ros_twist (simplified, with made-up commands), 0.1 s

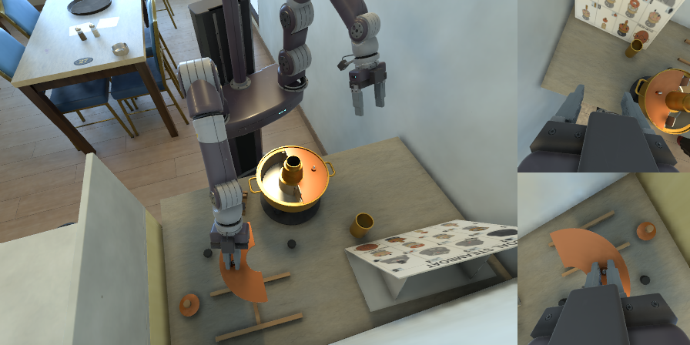R 579 -384 160, 40 -27 -88, -56 -83 0, 15. L 437 201 315, 50 -4 -87, -9 -100 0, 70. Base. Camera 795 -389 877, -50 26 -83, 52 85 -5

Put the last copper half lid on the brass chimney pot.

right_twist: {linear: {x: -0.141, y: 0.153, z: 0.109}, angular: {x: 0.00, y: 0.00, z: 0.00}}
right_gripper: {position: 0.000}
left_twist: {linear: {x: 0.001, y: 0.004, z: -0.001}, angular: {x: 0.00, y: 0.00, z: 0.00}}
left_gripper: {position: 0.070}
cmd_vel: {linear: {x: 0.000, y: 0.000}, angular: {z: 0.00}}
